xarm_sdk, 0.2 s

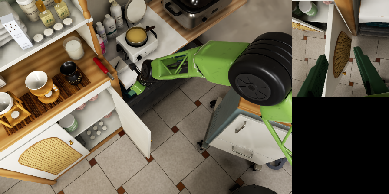R 1006 -128 918, 41 12 -90, 3 -99 -12, 48. Camera 679 261 1896, 23 -36 -90, -85 -53 -1
arm.set_servo_cartesian([1005.9, -128.2, 918.0, -172.5, -24.4, -1.5])
arm.set_gripper_position(389)

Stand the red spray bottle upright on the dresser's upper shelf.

arm.set_servo_cartesian([1030.7, -127.5, 938.0, -174.9, -25.8, -6.0])
